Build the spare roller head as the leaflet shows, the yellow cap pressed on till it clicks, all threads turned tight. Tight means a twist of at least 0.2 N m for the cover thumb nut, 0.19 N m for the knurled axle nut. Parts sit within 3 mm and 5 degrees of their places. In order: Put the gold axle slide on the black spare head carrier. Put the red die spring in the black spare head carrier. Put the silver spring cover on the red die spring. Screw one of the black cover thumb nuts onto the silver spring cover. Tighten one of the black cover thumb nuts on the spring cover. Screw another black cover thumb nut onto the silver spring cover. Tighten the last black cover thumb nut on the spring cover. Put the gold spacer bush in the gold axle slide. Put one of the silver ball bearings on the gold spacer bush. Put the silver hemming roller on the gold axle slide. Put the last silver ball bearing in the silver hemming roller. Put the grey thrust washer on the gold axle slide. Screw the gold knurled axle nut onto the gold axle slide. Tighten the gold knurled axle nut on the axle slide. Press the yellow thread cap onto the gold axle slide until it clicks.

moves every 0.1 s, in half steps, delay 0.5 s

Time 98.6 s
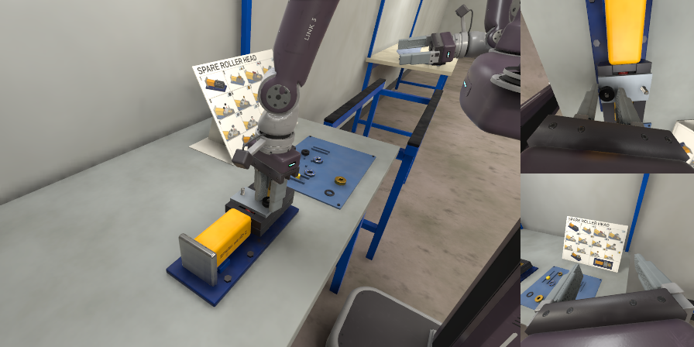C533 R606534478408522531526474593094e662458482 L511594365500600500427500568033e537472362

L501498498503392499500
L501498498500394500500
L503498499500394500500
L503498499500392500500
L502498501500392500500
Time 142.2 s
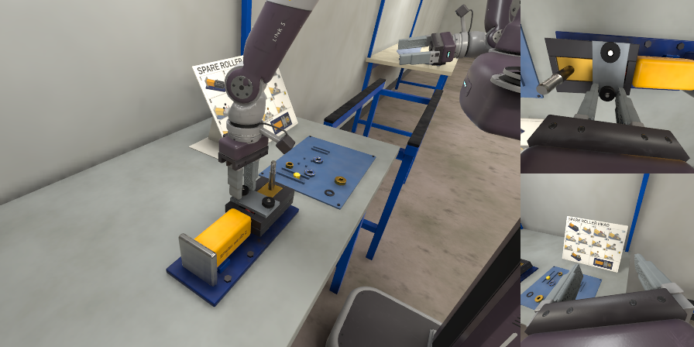C533 R606534478408522531526474593094e662458482 L497594374500600499442500418033e535479367

L502498501502392501500
L503498499500392500500
L503498499500392500500
L503498499502394501500
L503498499502394501500
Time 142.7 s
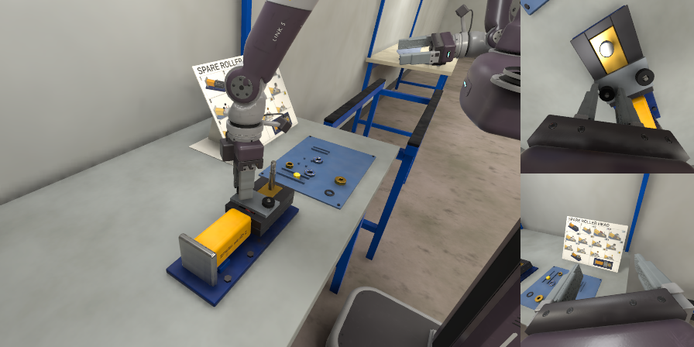C533 R606534478408522531526474593094e662458482 L497594374500600500541500409033e535479367

L500498500500392500500
L500498500500392500500
L503498499500394500500
L503498499500392500500
L503498499500400500500
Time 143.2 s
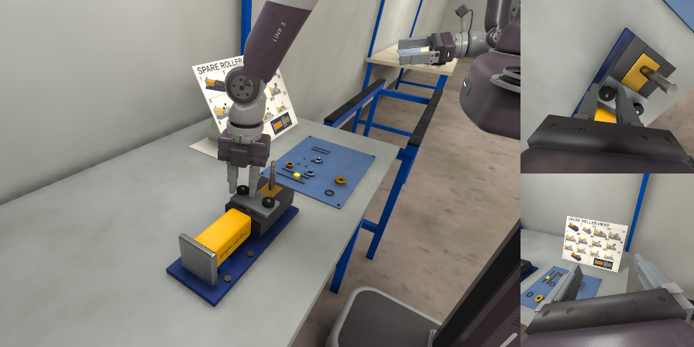C533 R606534478408522531526474593094e662458482 L498594374500600500599500489033e535479367

L503498499500440500500
L502498501500480500500
hold
hold
L501498498
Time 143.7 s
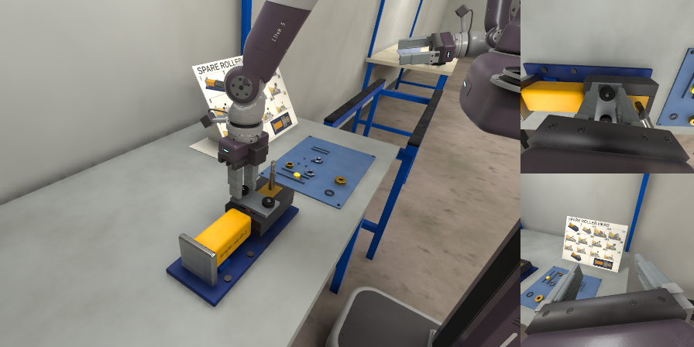C533 R606534478408522531526474593094e662458482 L498594374501600500560500580033e535479367

hold
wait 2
L503500499499534502467
L503500499499568502500
L503498499500588500500
L503498499500600500500
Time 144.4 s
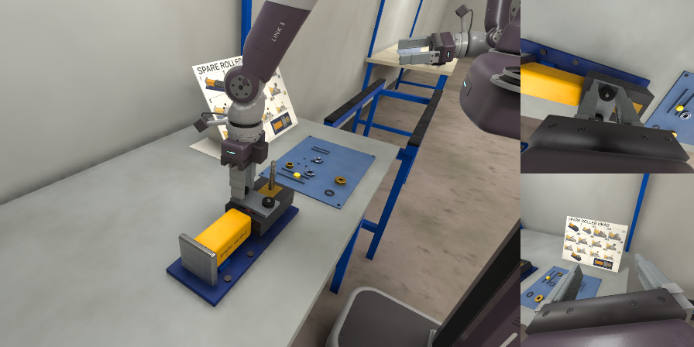C533 R606534478408522531526474593094e662458482 L497594374501600500545500589033e535479367

L503498499500604500500
L503498499500606500500
L503498499500606500500
L503498499500606500500
L503498499498606499500
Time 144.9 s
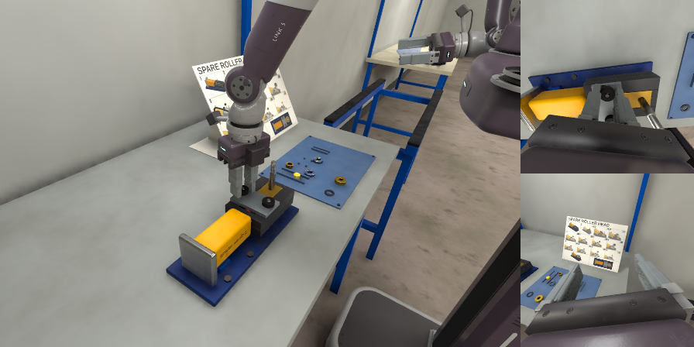C533 R606534478408522531526474593094e662458482 L497594374500600500584500553026e535479367

L503498499498604499500
L503498499500604500500
L503498499500606500500
L503498499500606500500
L503498499500606500500
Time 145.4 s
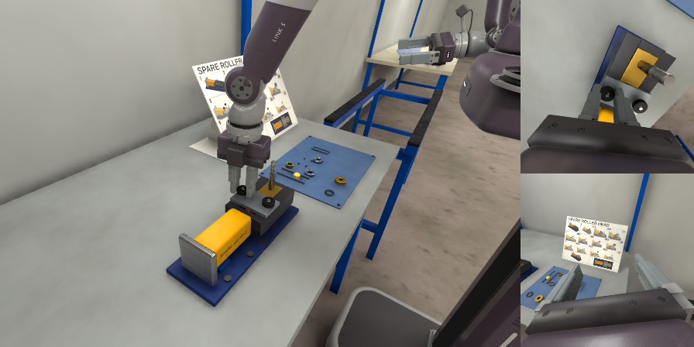C533 R606534478408522531526474593094e662458482 L497594374500600500589500455026e535479367

L503498499500604500500
L503498499500602500500
L503498499499594502500
L503498499499582502500
L500498500498568499500
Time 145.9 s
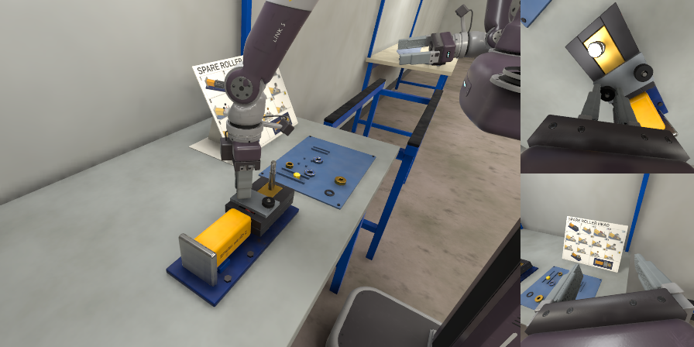C533 R606534478408522531526474593094e662458482 L497594374500600500509500400026e535479367

L500498500498554499500
L502498501500532500500
hold
L503498499
hold
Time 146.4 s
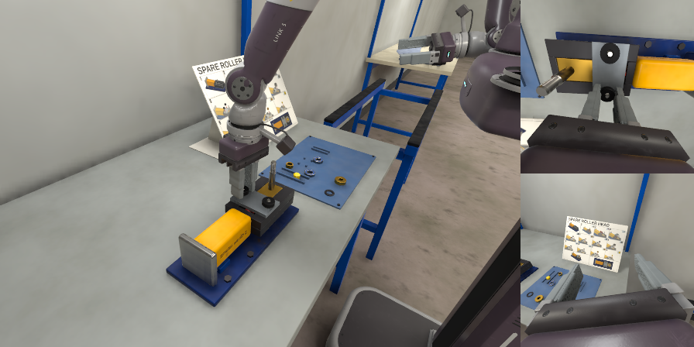C533 R606534478408522531526474593094e662458482 L498594374500600500429500429026e535479366

L503498499500510500500
L503498499500546500500
L503498499500578500500
L502498501500558500500
L502498501
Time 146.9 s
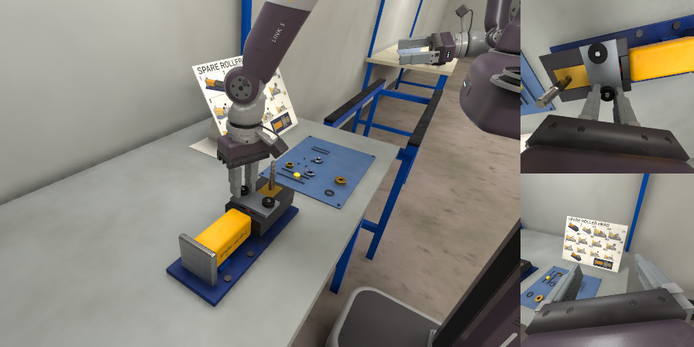C533 R606534478408522531526474593094e662458482 L497594374500600500417500444026e535479367

hold
hold
L502498501501502503510
L502498501502502501508
L503498499500502500500
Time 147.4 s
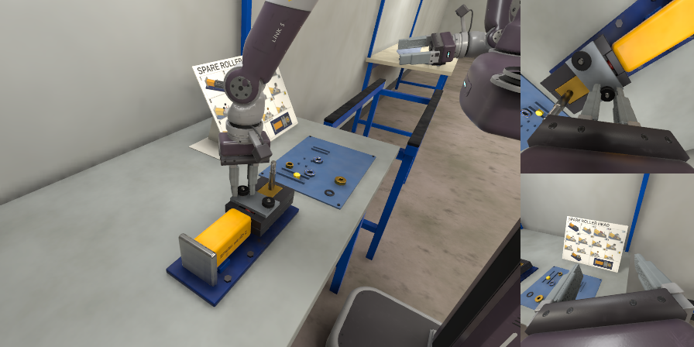C533 R606534478408522531525474593094e662458482 L497594374501600500402501480026e535479367

hold
L503490499
L503474499
L503456499
L500436500
L502430501
